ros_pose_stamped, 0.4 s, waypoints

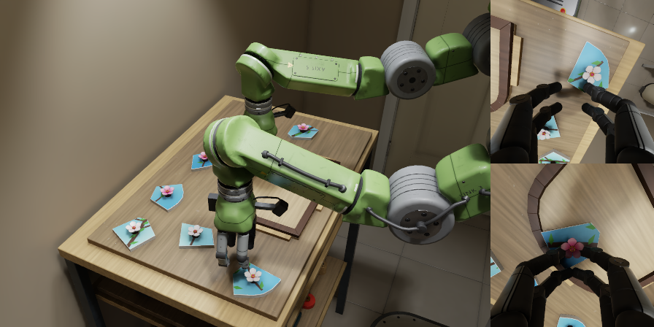R 557 22 897, 0 0 -100, -76 65 0, 14, tips 18 -14 146, 18 16 146, -18 5 142, -18 -6 143. L 471 300 901, 0 0 -100, -27 96 0, 32, tips 18 24 147, 18 -24 147, -18 -24 147, -18 24 147. Base. Camera 180 830 1566, 36 -71 -60, -90 -44 -2
right_pose: {position: {x: 0.5575, y: 0.0217, z: 0.8968}, orientation: {x: 0.420, y: -0.908, z: 0.001, w: 0.002}}
right_gripper: {position: 0.0137}
right_thumb: {thumb_x: 0.0184, thumb_y: -0.0139, thumb_z: 0.1460}
right_index: {index_x: 0.0184, index_y: 0.0158, index_z: 0.1457}
right_middle: {middle_x: -0.0184, middle_y: 0.0052, middle_z: 0.1425}
right_ring: {ring_x: -0.0184, ring_y: -0.0056, ring_z: 0.1425}
left_pose: {position: {x: 0.4708, y: 0.3000, z: 0.9013}, orientation: {x: 0.135, y: -0.991, z: -0.001, w: 0.001}}
left_gripper: {position: 0.0320}
left_thumb: {thumb_x: 0.0184, thumb_y: 0.0241, thumb_z: 0.1468}
left_index: {index_x: 0.0184, index_y: -0.0239, index_z: 0.1469}
left_middle: {middle_x: -0.0184, middle_y: -0.0239, middle_z: 0.1469}
left_ring: {ring_x: -0.0184, ring_y: 0.0239, ring_z: 0.1469}
base: {forward: 0.0000, left: 0.0000, turn_left: 0.000}

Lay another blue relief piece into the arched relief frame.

right_pose: {position: {x: 0.5571, y: 0.0218, z: 0.8971}, orientation: {x: 0.420, y: -0.908, z: 0.002, w: 0.002}}
right_gripper: {position: 0.0005}
right_thumb: {thumb_x: 0.0184, thumb_y: 0.0022, thumb_z: 0.1386}
right_index: {index_x: 0.0184, index_y: -0.0083, index_z: 0.1345}
right_middle: {middle_x: -0.0184, middle_y: -0.0093, middle_z: 0.1348}
right_ring: {ring_x: -0.0184, ring_y: 0.0085, ring_z: 0.1356}
left_pose: {position: {x: 0.4453, y: 0.3225, z: 0.8987}, orientation: {x: 0.090, y: -0.996, z: 0.001, w: -0.001}}
left_gripper: {position: 0.0319}
left_thumb: {thumb_x: 0.0184, thumb_y: 0.0235, thumb_z: 0.1468}
left_index: {index_x: 0.0184, index_y: -0.0242, index_z: 0.1469}
left_middle: {middle_x: -0.0184, middle_y: -0.0242, middle_z: 0.1469}
left_ring: {ring_x: -0.0184, ring_y: 0.0243, ring_z: 0.1469}
base: {forward: 0.0001, left: -0.0001, turn_left: 0.000}
